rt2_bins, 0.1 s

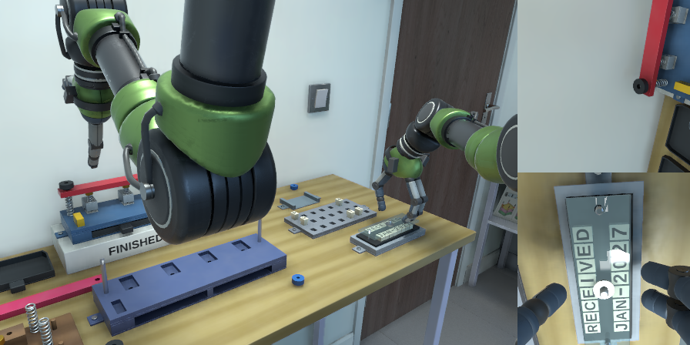R 389 -388 70, -1 3 -100, -100 -4 1, 56, tips 0 -37 145, 12 36 146, -12 36 147. L 636 221 303, 83 0 -55, -55 0 -83, 126, tips 0 75 145, 12 -74 147, -12 -74 147. Base. Camera -135 384 471, 77 -55 -34, -58 -82 2

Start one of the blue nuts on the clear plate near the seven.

0 128 138 130 127 127 141 141 128 128 128 128 128 128 128 128 128 128 128 128 128 128 128 0 128 128 128 128 128 128 128 128 128 128 128 128
